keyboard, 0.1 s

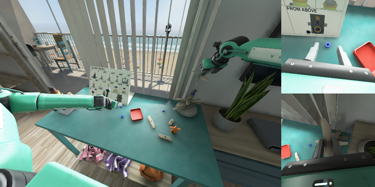R 376 265 538, -5 84 53, 100 0 10, 24. L -192 530 552, 30 70 65, 91 0 -42, 52. Base. Head 17 36. Camera 599, 0 61 79, 100 1 0

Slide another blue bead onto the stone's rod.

R> f2 x24
